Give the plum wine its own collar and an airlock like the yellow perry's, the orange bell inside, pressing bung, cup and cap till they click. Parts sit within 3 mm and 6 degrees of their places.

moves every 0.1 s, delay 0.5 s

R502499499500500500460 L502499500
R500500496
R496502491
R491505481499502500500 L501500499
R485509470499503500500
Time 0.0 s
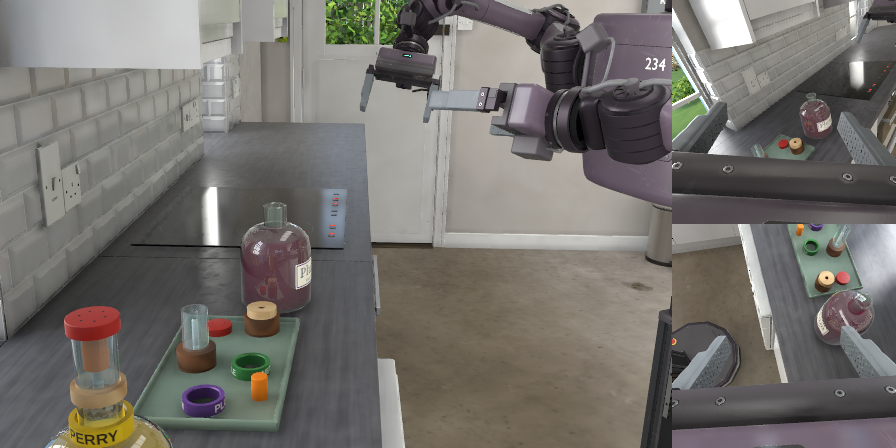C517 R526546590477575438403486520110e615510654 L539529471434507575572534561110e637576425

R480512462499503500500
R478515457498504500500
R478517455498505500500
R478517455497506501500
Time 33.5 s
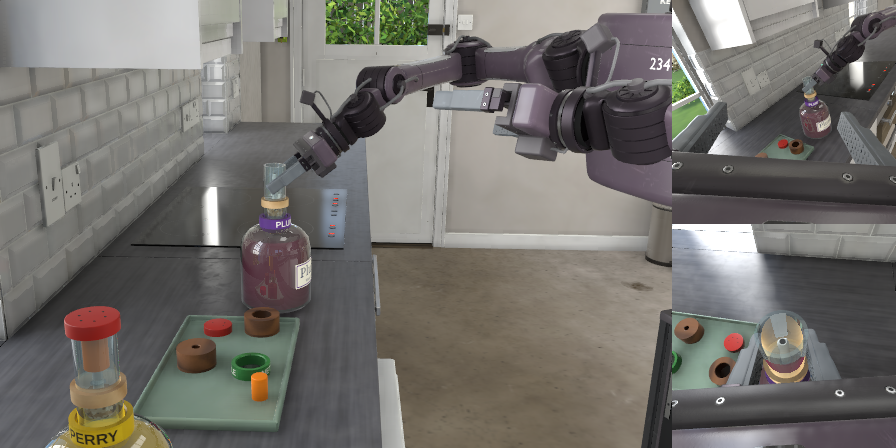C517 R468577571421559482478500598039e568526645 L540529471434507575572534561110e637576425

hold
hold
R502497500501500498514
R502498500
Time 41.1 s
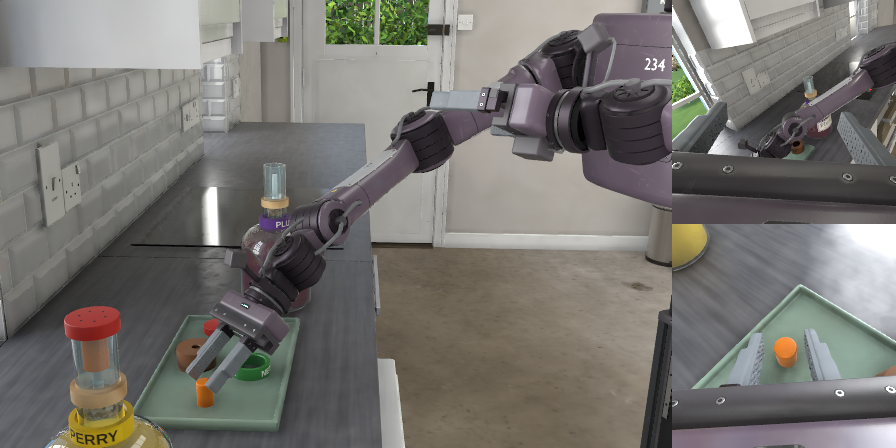C517 R454622473442562447432500573040e538554568 L539529471434507575572534561110e638576425

hold
hold
R502498502
R501492502500500500496
R501484502
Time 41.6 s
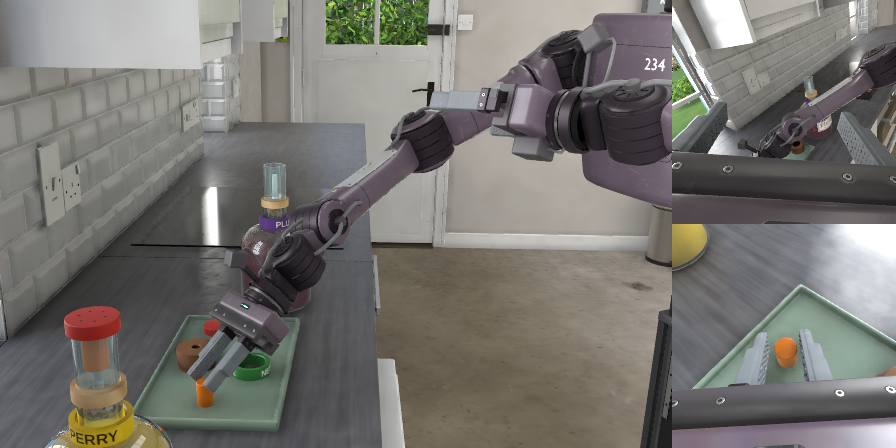C517 R454622472442562447432500573023e539554568 L539529471434507575572534561110e638576425

R502471506500502500500
R503460511500504500500
R504454519500504500500
R504453526500505500500
R505455532500506500500
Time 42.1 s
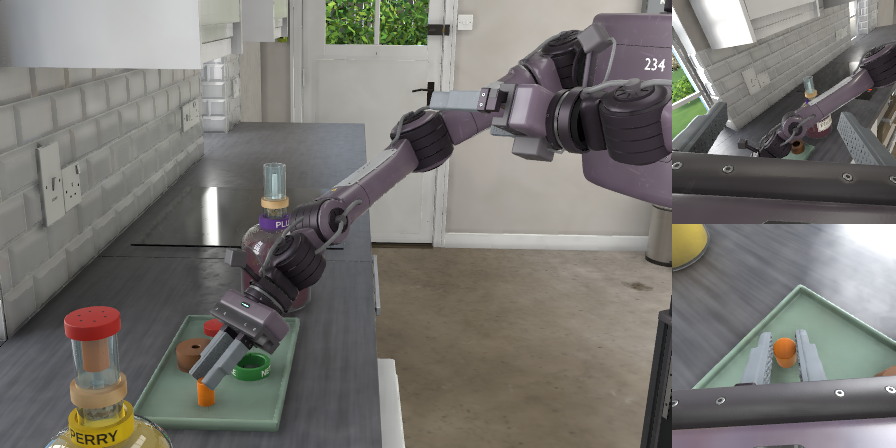C517 R454621473442562447432500573022e538554568 L539529471434507575572534561110e638576425

R506458536500506500500
R507461540500507500500
R507464542500508499500
R507466544500508499500
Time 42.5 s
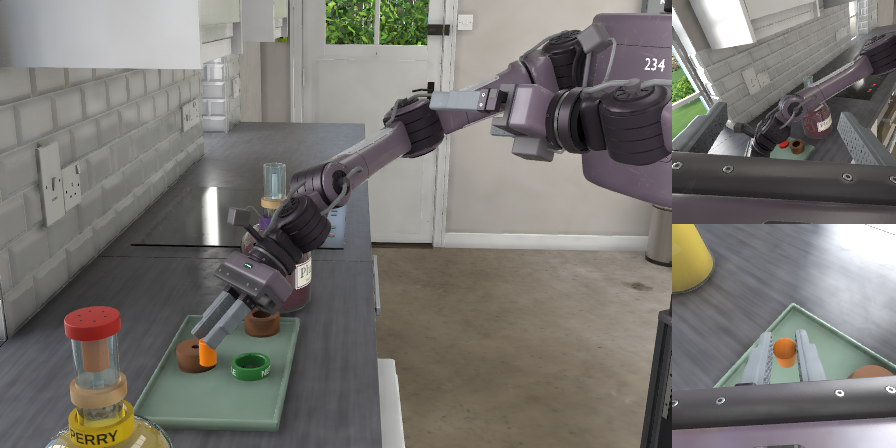C517 R455605477440562449436500577022e535549578 L539529471434507575572534561110e638576425

R508468546500508500500
R508471547500508500500
R508473548500508500500
R509475550500508500500
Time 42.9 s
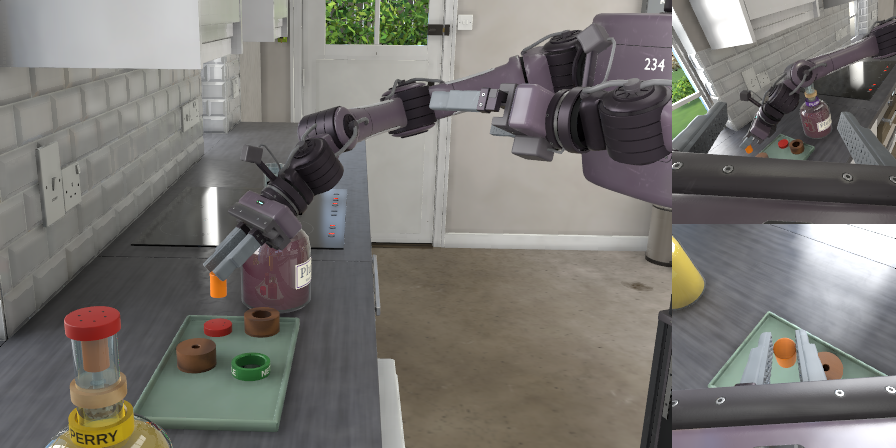C517 R457587492435561455443500582022e534543594 L539529471434507575572534561110e638576425

R509477551500508499500
R509479552500508499500
R509481552500508499500
R510484552500507500500
